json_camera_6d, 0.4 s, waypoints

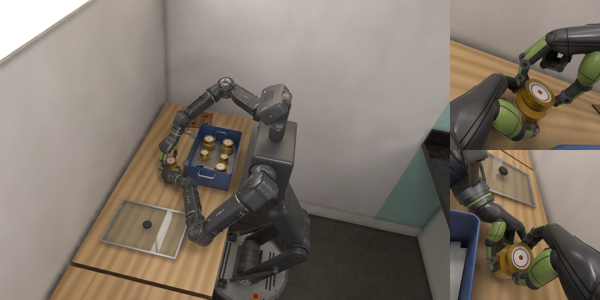R -285 51 1764, -8 72 69, -66 48 -58, 50, tips 13 13 124, 24 80 125, 6 77 125, -9 41 57, -21 41 53. L -285 91 1797, -4 -29 96, 100 6 7, 61, tips 15 -9 124, 24 -85 125, 6 -86 125, -10 -43 56, -22 -42 51. Base. Camera 1348, 9 -73 -68
{"right": {"position": [-0.285, 0.051, 1.764], "rotation": [0.748, 0.498, -0.440, -0.660, 0.479, -0.579], "gripper": 0.050, "thumb": [0.013, 0.013, 0.124], "index": [0.024, 0.080, 0.125], "middle": [0.006, 0.077, 0.125], "ring": [-0.009, 0.041, 0.057], "little": [-0.021, 0.041, 0.053]}, "left": {"position": [-0.285, 0.091, 1.797], "rotation": [0.079, -0.956, -0.284, 0.996, 0.063, 0.065], "gripper": 0.061, "thumb": [0.015, -0.009, 0.124], "index": [0.024, -0.085, 0.125], "middle": [0.006, -0.086, 0.125], "ring": [-0.010, -0.043, 0.056], "little": [-0.022, -0.042, 0.051]}, "base": [0.000, 0.000, 0.000]}

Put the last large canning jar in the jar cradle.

{"right": {"position": [-0.285, 0.053, 1.763], "rotation": [0.347, 0.660, -0.667, -0.935, 0.184, -0.304], "gripper": 0.035, "thumb": [0.019, 0.045, 0.117], "index": [0.022, 0.064, 0.122], "middle": [0.006, 0.064, 0.121], "ring": [-0.010, 0.041, 0.057], "little": [-0.021, 0.042, 0.051]}, "left": {"position": [-0.284, 0.091, 1.797], "rotation": [0.078, -0.956, -0.283, 0.996, 0.062, 0.065], "gripper": 0.046, "thumb": [0.018, -0.041, 0.118], "index": [0.023, -0.068, 0.123], "middle": [0.006, -0.070, 0.122], "ring": [-0.010, -0.043, 0.056], "little": [-0.021, -0.041, 0.051]}, "base": [0.000, 0.000, 0.000]}
